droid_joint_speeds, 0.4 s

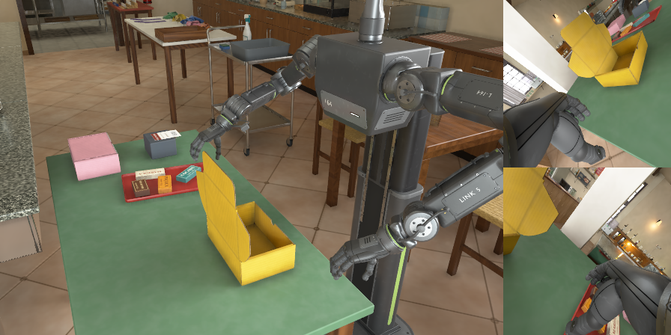R joints -31 56 8 130 22 -47 39, 408 -335 160, 21 1 -98, 98 1 21, 70, tips 12 -2 104, 18 80 105, 3 80 105, -11 80 102, -23 82 89. L joints 1 99 -50 122 52 1 16, 350 339 143, 11 -8 -99, -79 60 -14, 52, tips 13 -7 105, 18 -72 105, 3 -72 105, -11 -72 102, -23 -75 92. Torso joints 813. Base. Camera 901 884 796, -43 -78 -46, -88 48 0

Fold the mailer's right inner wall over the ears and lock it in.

[0.00, -0.07, 0.05, 0.03, -0.04, -0.15, 0.08, 0.12, 0.000, 0.000, 0.000, 0.000, 0.000, 0.000, 0.000, 0.000, 0.000, 0.000, 0.000, 0.000, -0.001, 0.002, 0.000, 0.01, 0.00, -0.01, 0.00, 0.00, 0.00, 0.00, 0.35, 0.000, 0.000, 0.000, 0.000, 0.000, 0.000, 0.000, 0.000, 0.000, 0.000, 0.000, 0.000, 0.000, 0.000, 0.000, 0.000, 0.000, 0.000, 0.000]
